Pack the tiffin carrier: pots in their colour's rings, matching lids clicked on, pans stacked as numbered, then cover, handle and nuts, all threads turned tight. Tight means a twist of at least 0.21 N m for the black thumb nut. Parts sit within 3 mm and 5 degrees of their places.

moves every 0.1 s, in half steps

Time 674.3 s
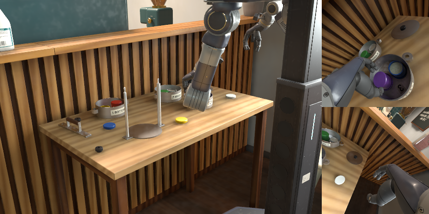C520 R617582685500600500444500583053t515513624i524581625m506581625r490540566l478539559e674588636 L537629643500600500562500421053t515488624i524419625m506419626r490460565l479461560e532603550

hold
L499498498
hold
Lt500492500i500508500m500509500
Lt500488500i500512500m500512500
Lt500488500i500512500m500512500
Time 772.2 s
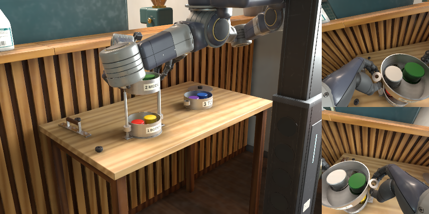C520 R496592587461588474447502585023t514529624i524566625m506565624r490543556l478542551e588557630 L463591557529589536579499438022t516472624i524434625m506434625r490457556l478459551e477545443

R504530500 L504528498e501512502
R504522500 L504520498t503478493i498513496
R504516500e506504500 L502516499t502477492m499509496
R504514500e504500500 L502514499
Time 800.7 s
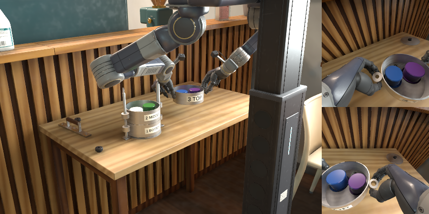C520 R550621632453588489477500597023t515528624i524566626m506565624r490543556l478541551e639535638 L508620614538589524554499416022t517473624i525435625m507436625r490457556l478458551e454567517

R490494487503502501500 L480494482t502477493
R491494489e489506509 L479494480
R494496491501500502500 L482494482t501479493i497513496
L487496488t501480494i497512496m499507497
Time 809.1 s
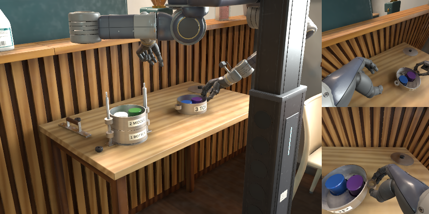C520 R554636648447582479459497591022t515529624i524567625m506563624r490543556l478541551e653549622 L494579600539589524555499416044t515483624i524424625m506423625r490460566l478461559e444529499

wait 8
Rt501510497i499492498m500498499
Rt500499500i500499500m500499500
Rt500499500i500501500m500502500
Rt500498500i500503500m500503500
Rt500497500i500504500m500505500 L499500498
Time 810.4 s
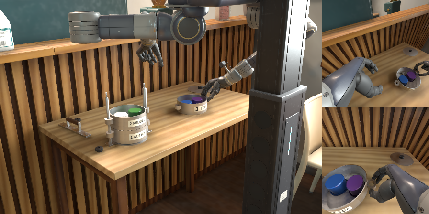C520 R554635648447582479459497591026t515526624i524569626m506565624r490543556l478541551e653549622 L494579600539589524554499416044t515483624i524424625m506423625r490460566l478461559e444529499

Rt500492500i500508500m500509501r500499502l500499501
Rt500492500m500509501r500497503l501497503
Rr500498506l501498505
Rm500504500r500499504
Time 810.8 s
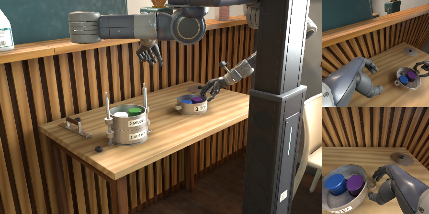C520 R554635648447582479459497591042t515518624i524577626m506574625r490540559l479539554e653549622 L494579600539589524555499416044t515483624i524424625m506423625r490460566l478461559e444529499

hold
R505494502m500501500r500500502l500501503 L494502491
R513486510r500500502 L480508482500498500500
R520474518r500500502l500500503 L456520466500494500500
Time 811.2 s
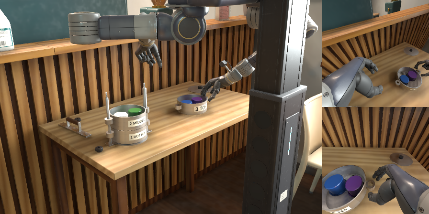C520 R555634649447582479459497591044t515518624i524577626m506576625r490540563l478540558e654548622 L492580598539589524555499417044t515483624i524424625m506423625r490460566l478461559e445530496

R526460522r500500502 L428532450502492499500e518508413
R524444521497500503500r500500502 L412540438502490499500e527502396
R517426515492500507500r500500502 L404542433500488500500e533498400
R512416513491500510500 L404542433500488500500e536496412
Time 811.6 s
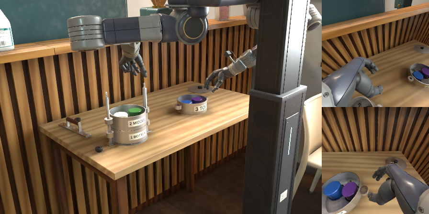C520 R560622654445580477459499591044t515517624i524577626m506576625r490540565l478539559e658538619 L474588586537589528561499421044t515483624i524424625m506423625r490460566l478461559e450531475

R509414511491500510500 L404544433500490500500
R506424510491500510500e516466476 L404544433500490500500e535484443
R505444507495500509500e514484477 L402542434501488502500e531486455
R503468503498500505500e507492486 L402542434501488502500e528508458
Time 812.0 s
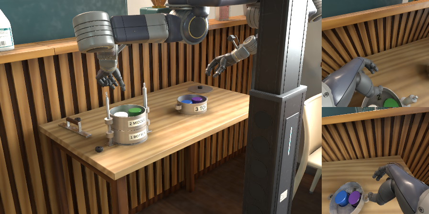C520 R561607656440575473459501591044t515517624i524577626m506576625r490540566l478539559e662529614 L455597574535588531567499426044t515483624i524424625m506423625r490460566l478461559e458528462

Re501496497 L404544433500488500500
R502498499498500501500 L405542435500490500500
R502500499 L408542438501490502500
L424534447501492502500
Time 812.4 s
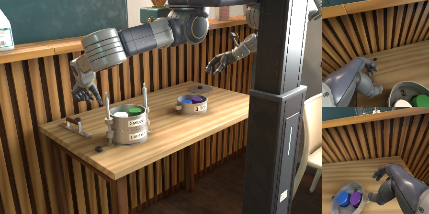C520 R561605656439574471459502591044t515517624i524577626m506576625r490540566l478539559e662528614 L431607558532588535574500433044t515483624i524424625m506423625r490460566l478461559e465540454

L447524461498494501500
L471512477e503512501
L490504491e500500500
Le498498501
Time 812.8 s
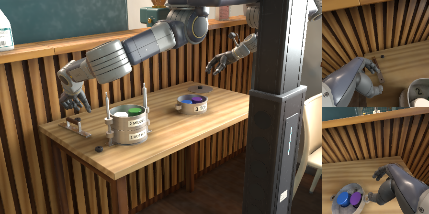C520 R561604656439574471459502591044t515517624i524577626m506576625r490540566l478539559e662528614 L423611552531588535576500435044t515483624i524424625m506423625r490460566l478461559e467545453

hold
hold
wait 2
R501500502
hold
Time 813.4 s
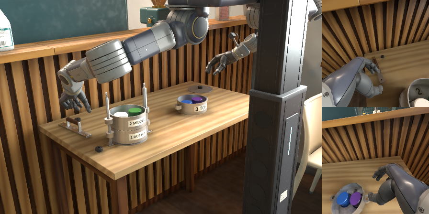C520 R561605656439574472459502591044t515517624i524577626m506576625r490540566l478539559e662528614 L423611552531588535576500435044t515483624i524424625m506423625r490460566l478461559e467545453

hold
hold
hold
R493498494500496500500
R480496489501492502500
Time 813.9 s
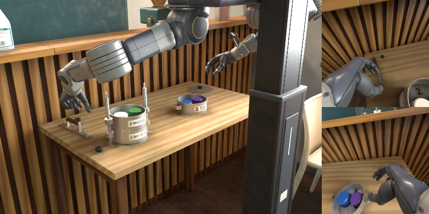C520 R560605656439574471458502591044t515517624i524577626m506576625r490540566l478539559e661528615 L423611552531588535576500435044t515483624i524424625m506423625r490460566l478461559e467545453

R465494484499486503500e493520516
R453494476499482503500
R443494467500478504500e480526530
R433494458500472504500e473538535
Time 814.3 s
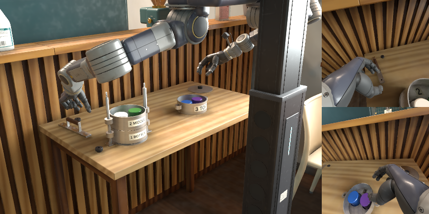C520 R548603649443572461444501583044t515517624i524577626m506576625r490540566l478539559e658533620 L423611552531588535576500435044t515483624i524424625m506423625r490460566l478461559e467545453

R427494452499468503500e465538542
R424494445498466501500e458542545
R421498439499466498500e450548546
R422502437500466496500e443554545
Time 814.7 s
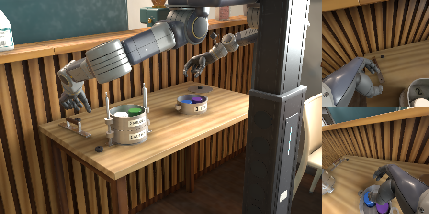C520 R531603636455572447425502566044t515517624i524577626m506576625r490540566l478539559e649542629 L423611553531588535576500435044t515483624i524424625m506423625r490460566l478461559e467545453

R423502434504468494500e433556542
R427506432505470491500e427556538
R428510434507474491500e421556534
R429512438509480490500e415560526
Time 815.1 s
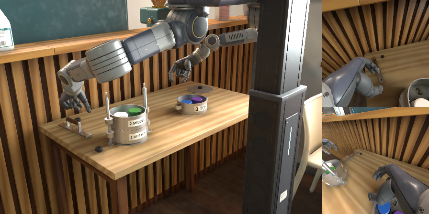C520 R517604623471576441413505549044t515517624i524577626m506576625r490540566l478539559e633554638 L423611552531588535576500435044t515483624i524424625m506423625r490460566l478461559e467545453

R431512442511488489500e412560518
R431512448513494488500e411560508
R434510454513500490500e410560498
R435510457514506492500e414556490
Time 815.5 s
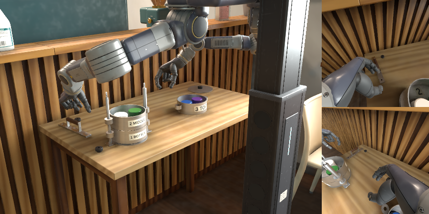C520 R502608612481582447411509545044t515517624i524577626m506576625r490540566l478539559e613568640 L423611552531588535576500435044t515483624i524424625m506423625r490460566l478461559e467545453

R437510463513514495500e417554482
R443506467512520497500e422552473
R449504469510522498500e430550466
R455502473511526500500e437546461
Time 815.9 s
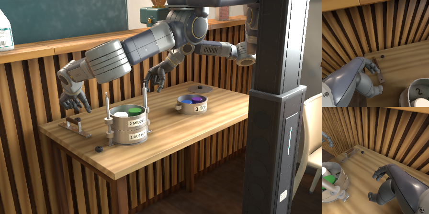C520 R487610604477588458419508559044t515517624i524577626m506576625r490540566l478539559e596579634 L423611552531588535576500435044t515483624i524424625m506423625r490460566l478461559e467545453

R462502476509528501500e444540458
R470502480505528502500e452536457
R475502482505528502500e461532458
R483502485504528505500e468528459
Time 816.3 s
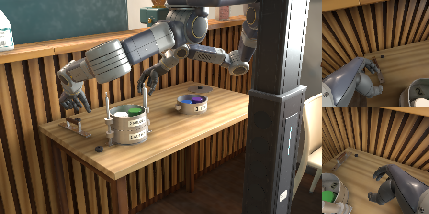C520 R480610600468589467434504575044t515517624i524577626m506576625r490540566l478539559e586587625 L423611552531588535576500435044t515483624i524424625m506423625r490460566l478461559e467545453

R488502487504526505500e476524462
R494500490503522503500e480520467
R497500493502520504500e484516472
R498502494502516504500e489514479
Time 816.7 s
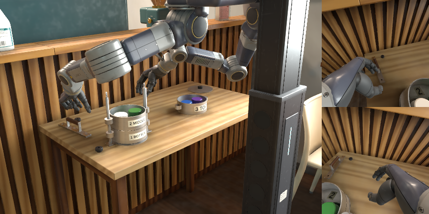C520 R478611598461589475447501585044t515517624i524577626m506576625r490540566l478539559e581592617 L423611552531588535576500435044t515483624i524424625m506423625r490460566l478461559e467545453

R500500496502510504500
R501498497501506502500
hold
hold
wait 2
